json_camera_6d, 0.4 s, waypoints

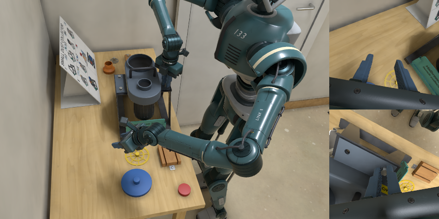R 7 -115 1315, -11 68 73, 78 51 -36, 12. L -167 116 1126, -65 18 74, 53 -59 61, 45. Base. Camera 1084, 6 -69 -72
{"right": {"position": [0.007, -0.115, 1.315], "rotation": [0.619, -0.528, 0.582, 0.778, 0.512, -0.363], "gripper": 0.012}, "left": {"position": [-0.167, 0.116, 1.126], "rotation": [-0.539, -0.792, -0.288, 0.533, -0.585, 0.612], "gripper": 0.045}, "base": [0.000, 0.000, 0.000]}

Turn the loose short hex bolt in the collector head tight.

{"right": {"position": [0.006, -0.116, 1.315], "rotation": [0.994, 0.047, 0.102, 0.035, 0.737, -0.675], "gripper": 0.008}, "left": {"position": [-0.167, 0.116, 1.126], "rotation": [-0.538, -0.792, -0.288, 0.533, -0.585, 0.612], "gripper": 0.045}, "base": [0.000, 0.000, 0.000]}
